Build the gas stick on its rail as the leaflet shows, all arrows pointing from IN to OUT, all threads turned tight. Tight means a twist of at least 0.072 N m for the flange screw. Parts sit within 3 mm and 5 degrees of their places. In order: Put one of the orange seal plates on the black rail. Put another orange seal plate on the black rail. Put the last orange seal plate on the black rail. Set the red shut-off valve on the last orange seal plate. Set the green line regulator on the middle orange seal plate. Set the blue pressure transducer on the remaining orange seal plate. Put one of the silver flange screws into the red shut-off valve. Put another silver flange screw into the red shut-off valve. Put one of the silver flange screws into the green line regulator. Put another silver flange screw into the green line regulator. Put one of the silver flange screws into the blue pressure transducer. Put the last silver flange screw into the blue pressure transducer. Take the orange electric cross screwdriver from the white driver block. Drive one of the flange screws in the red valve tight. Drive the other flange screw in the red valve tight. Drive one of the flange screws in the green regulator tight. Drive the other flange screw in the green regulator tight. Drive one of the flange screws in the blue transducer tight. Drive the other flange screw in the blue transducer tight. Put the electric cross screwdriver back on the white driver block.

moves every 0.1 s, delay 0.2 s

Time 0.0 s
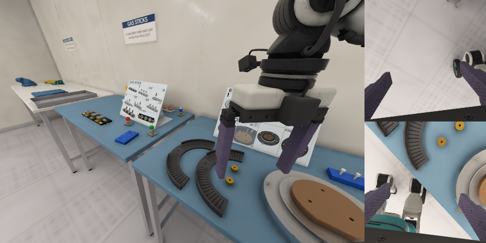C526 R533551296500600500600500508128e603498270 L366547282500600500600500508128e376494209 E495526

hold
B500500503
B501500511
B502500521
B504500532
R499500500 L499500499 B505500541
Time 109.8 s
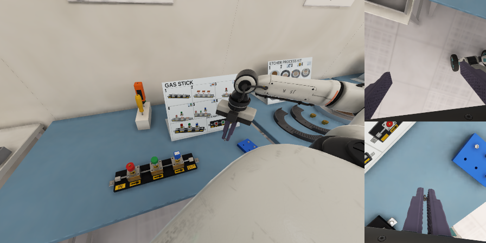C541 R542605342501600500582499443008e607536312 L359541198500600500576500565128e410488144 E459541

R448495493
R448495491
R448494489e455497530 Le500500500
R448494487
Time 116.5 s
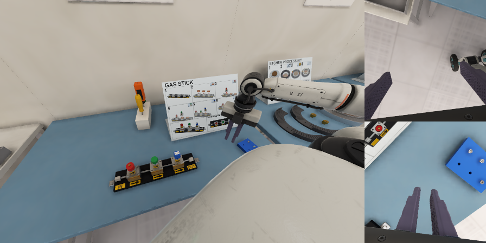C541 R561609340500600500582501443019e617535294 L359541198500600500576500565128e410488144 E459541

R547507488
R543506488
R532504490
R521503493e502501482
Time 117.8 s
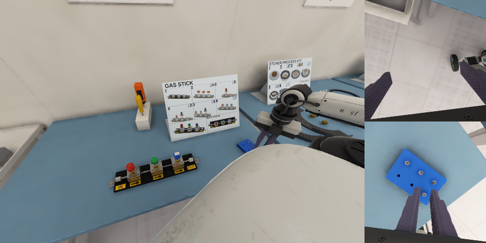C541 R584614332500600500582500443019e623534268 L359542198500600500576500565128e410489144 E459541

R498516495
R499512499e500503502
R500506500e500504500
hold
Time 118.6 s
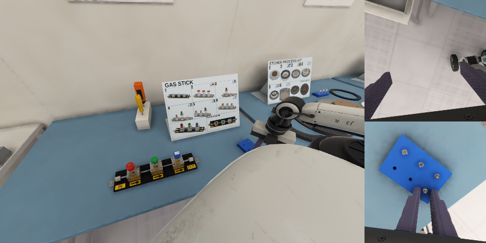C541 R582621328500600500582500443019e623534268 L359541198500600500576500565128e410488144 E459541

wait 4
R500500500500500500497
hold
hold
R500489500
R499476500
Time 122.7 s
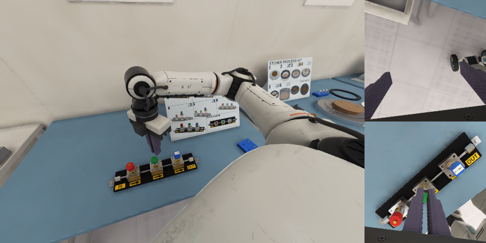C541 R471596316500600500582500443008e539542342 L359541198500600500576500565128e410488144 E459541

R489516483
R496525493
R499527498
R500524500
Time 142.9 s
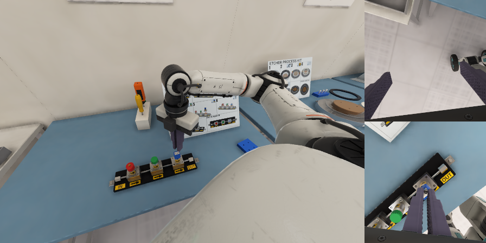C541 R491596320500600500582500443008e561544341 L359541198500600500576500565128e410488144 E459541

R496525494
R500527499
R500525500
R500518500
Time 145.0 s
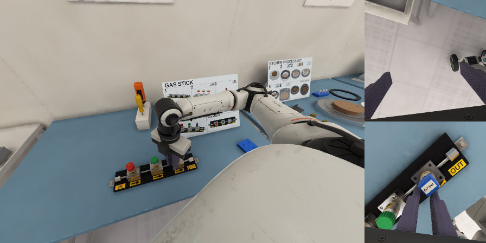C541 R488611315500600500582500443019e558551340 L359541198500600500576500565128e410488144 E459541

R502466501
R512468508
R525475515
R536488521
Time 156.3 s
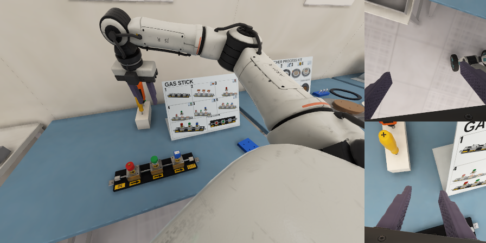C541 R460567367503596529600500491056e530515338 L359540198500600500576500565128e410488145 E459541

R487482541501490501500
R490484537501491501500
R493489528501493500500
R496493519501496500500
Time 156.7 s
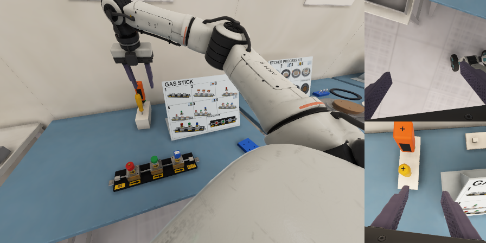C541 R453557387497596528600500509060e520513335 L359540198500600500576500565128e410488145 E459541

R498497510
hold
hold
hold
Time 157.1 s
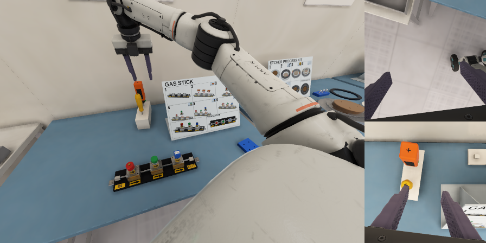C541 R452555392496596529599500513060e515512332 L359540198500600500576500565128e410488145 E459541

hold
B501500500
R500500500500499500500 B510500500
B525500500
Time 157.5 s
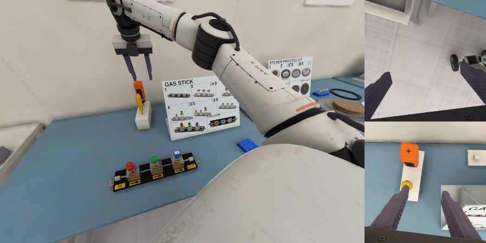C541 R452555392496596529599500513060e515513333 L359540198500600500576500565128e410488145 E459541

R498502502500500500500 B539500500
B545500500
R499502501 B543500500
B532500500
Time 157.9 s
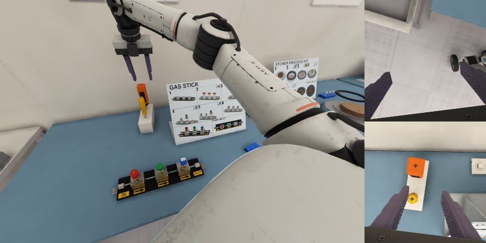C541 R452556392496595530599500514060e516513333 L359540197500600500576500565128e410488144 E459541

B515500500
hold
hold
hold
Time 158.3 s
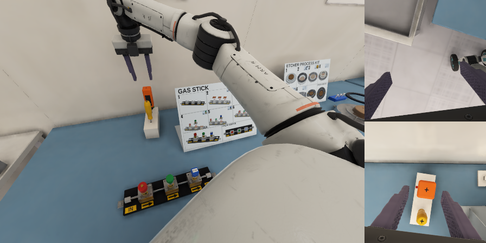C541 R452555392496596529599500513060e515513333 L359540198500600500576500565128e410488145 E459541

hold
hold
hold
hold
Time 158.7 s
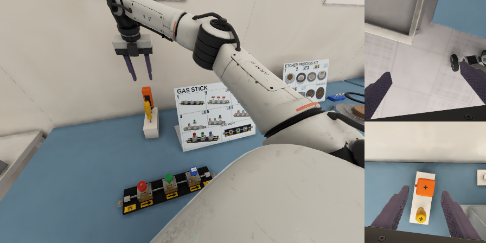C541 R452556392496595529599500513060e516513333 L359540198500600500576500565128e410488145 E459541

hold
R500506500
R501511499
R502512500
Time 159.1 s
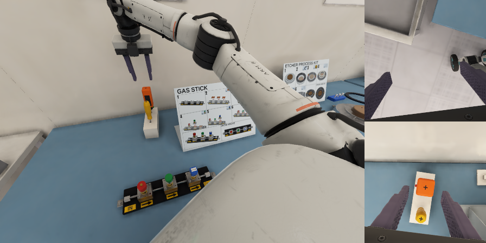C541 R452557391496595530599500514060e516513333 L359540198500600500576500565128e410488145 E459541

R501510500
R500506499
hold
hold
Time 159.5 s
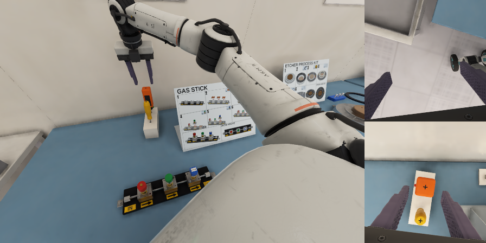C541 R453561391496595530599500514060e518515335 L359540198500600500576500565128e410488145 E459541

hold
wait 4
R500506506
R499514511500500500497
R498522512
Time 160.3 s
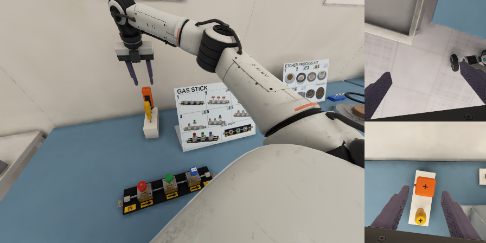C541 R453561392496595530599500514060e518515335 L359540198500600500576500565128e410488145 E459541

R498528510500500500500
R499529505
R500529502
R500529501
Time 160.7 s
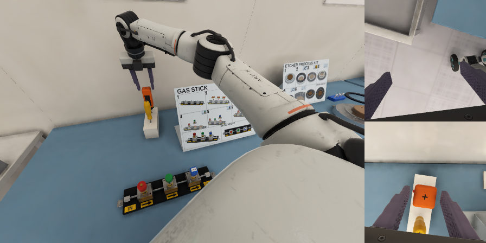C541 R452574396496596529599500513057e516521336 L359540198500600500576500565128e410488145 E459541

R500529500
R500529500
R500528500
R500522500
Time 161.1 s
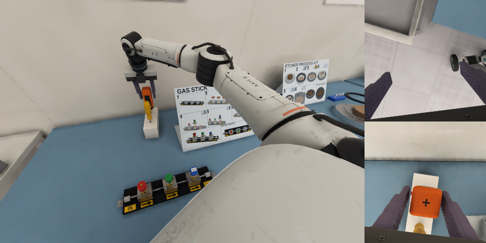C541 R452586396496596529599500513057e519527338 L359540198500600500576500565128e410488145 E459541

R500516500
R500508500
hold
hold
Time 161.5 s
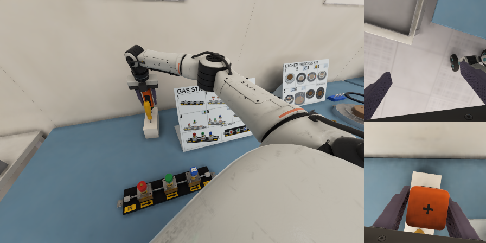C541 R452593396496596529599500513057e519531338 L359540198500600500576500565128e410488145 E459541

R500500499500500500460
R500500500500500500460
R500500500500500500460
hold
R500500500500500500460
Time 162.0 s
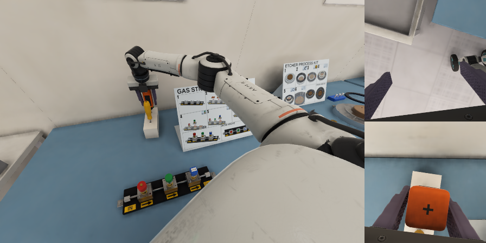C541 R452593396496596529599500513042e519531338 L359540198500600500576500565128e410488145 E459541

R499500500500500500490
R499500500500500500490
R500500500500500500490
hold
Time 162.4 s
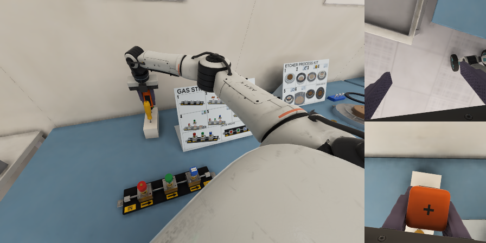C541 R452593396497596529599499513042e519530338 L359540198500600500576500565128e410488145 E459541

hold
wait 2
R500489500
R499478500
R499466499500500501500
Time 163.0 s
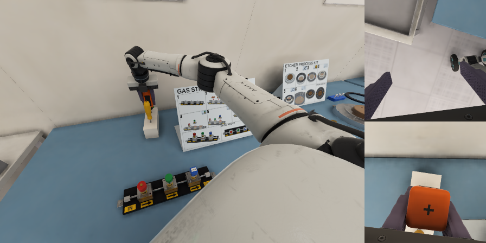C541 R452592396497596529599500513042e519530338 L359540197500600500576500565128e410488144 E459541

R500460499
R499456499
R496457496
R488461485
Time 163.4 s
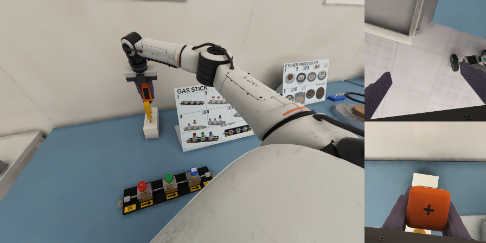C541 R452578396496596529599500513042e517522336 L359540198500600500576500565128e410488145 E459541

R479466474
R472477466
R468489461
R469497458
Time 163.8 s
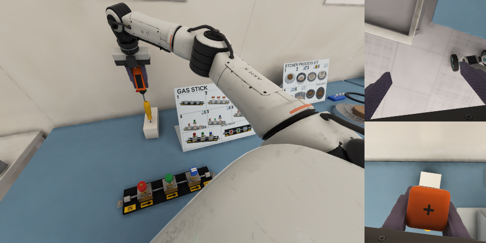C541 R445562388496596529599501513042e510515331 L359540198500600500576500565128e410488145 E459541

R473499456
R479499453
R484498451
R490498449
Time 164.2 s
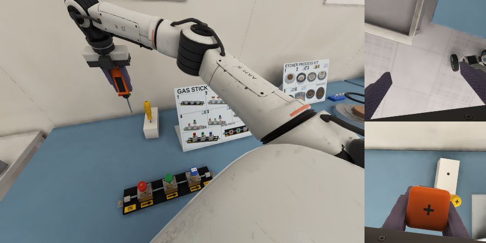C541 R432561369496595530599500513042e505514327 L359540198500600500576500565128e410488145 E459541

R497499448
R504500448
R509500448
R513499450
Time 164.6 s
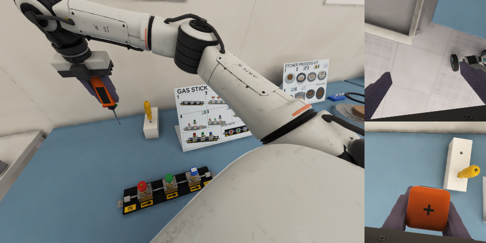C541 R429561344495595530599500513042e506512327 L359540198500600500576500565128e410488145 E459541

R517498451e507488499
R520499452e509482497
R523500453e507486498
R524499457e507484496
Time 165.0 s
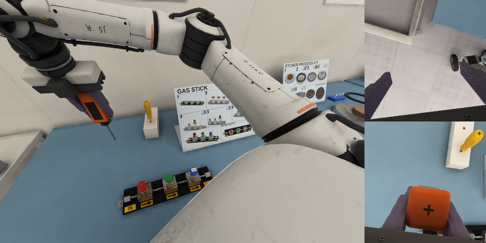C541 R434561324495595530599501513042e509507327 L359540198500600500576500565128e410488145 E459541

R522499462e507481494
R517499472e505487495
R512499481e502494498
R506499491e501498499
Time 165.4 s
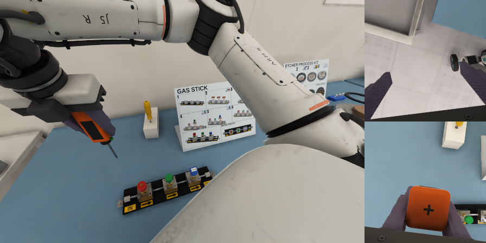C541 R444561305495595530599501513042e511500325 L359540198500600500576500565128e410488145 E459541

Re501499500
hold
hold
B499500500
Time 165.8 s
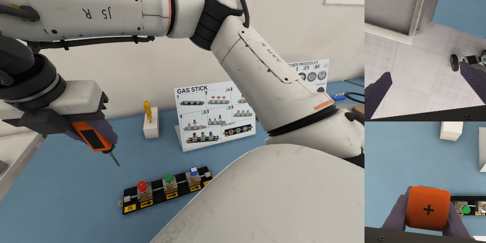C541 R446561303496596529599500513042e511500325 L359540198500600500576500565128e410488145 E459541

B490500500
B475500500
B461500500
B455500500
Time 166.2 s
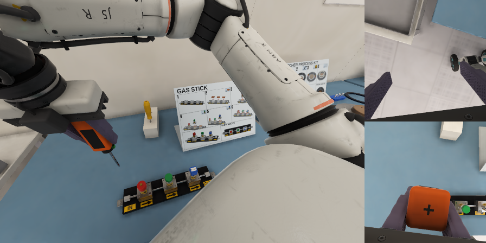C541 R446561303496596529599500513042e513500322 L359541197500600500576500565128e412488142 E459541

B458500500
B469500500
B485500500
hold
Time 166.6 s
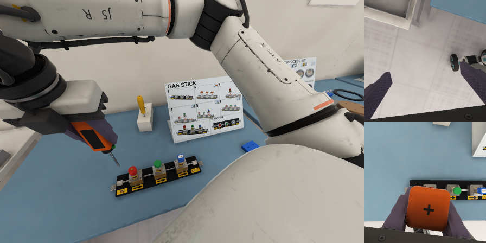C541 R446561303495595530599501513042e511500325 L359540198500600500576500565128e409488145 E459541

hold
hold
hold
hold
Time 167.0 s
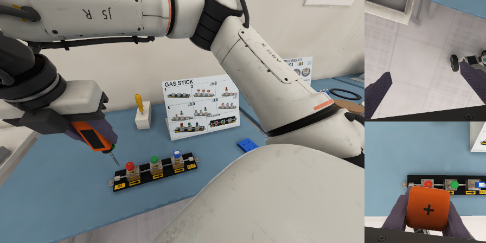C541 R446561303496596529599500513042e512500324 L359541198500600500576500565128e410488144 E459541

hold
hold
R500504500
R500510500
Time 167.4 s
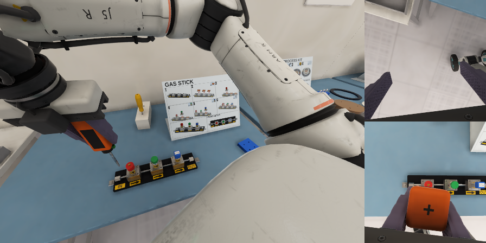C541 R446561303496596529599500513042e511500325 L359540198500600500576500565128e410488145 E459541

R499511500
R499509500
R500505499
hold
